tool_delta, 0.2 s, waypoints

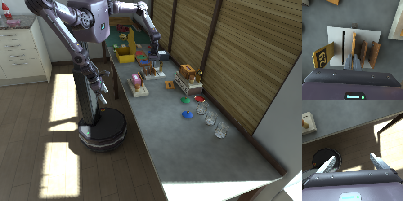R -251 688 909, 36 93 4, 12 0 -99, 110. L 64 800 1567, 0 100 0, -95 0 -33, 5. Base. Camera 1691, 3 61 79, 100 -6 0

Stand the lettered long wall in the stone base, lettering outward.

R500500500 L500500492500500500495 B500500500
